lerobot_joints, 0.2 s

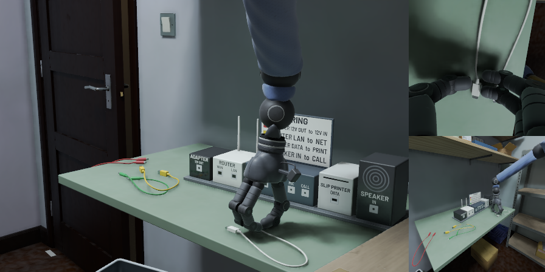R joints 86 48 -124 90 -60 4 -49, 690 -424 10, -16 2 -99, -99 -2 16, 15, tips 0 -20 159, 15 18 160, -15 17 160. Torso joints 913. Base. Camera -67 -1240 474, 58 78 -22, 80 -60 0
{"j1.pos": 86.4, "j2.pos": 47.9, "j3.pos": -123.7, "j4.pos": 90.2, "j5.pos": -59.9, "j6.pos": 4.2, "j7.pos": -49.0, "grip.pos": 10, "thumb_x.pos": 0.0, "thumb_y.pos": -19.9, "thumb_z.pos": 159.0, "index_x.pos": 15.2, "index_y.pos": 17.5, "index_z.pos": 160.0, "middle_x.pos": -15.2, "middle_y.pos": 17.4, "middle_z.pos": 159.9, "t1.pos": 912.6, "forward.pos": 0.0, "left.pos": 0.0, "turn_left.pos": 0.0}

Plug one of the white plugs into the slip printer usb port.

{"j1.pos": 86.4, "j2.pos": 47.9, "j3.pos": -123.7, "j4.pos": 90.2, "j5.pos": -59.9, "j6.pos": 4.2, "j7.pos": -49.0, "grip.pos": 7, "thumb_x.pos": 0.0, "thumb_y.pos": -17.0, "thumb_z.pos": 157.1, "index_x.pos": 15.2, "index_y.pos": 14.4, "index_z.pos": 158.9, "middle_x.pos": -15.2, "middle_y.pos": 14.3, "middle_z.pos": 158.8, "t1.pos": 912.6, "forward.pos": -0.3, "left.pos": 0.1, "turn_left.pos": 0.0}
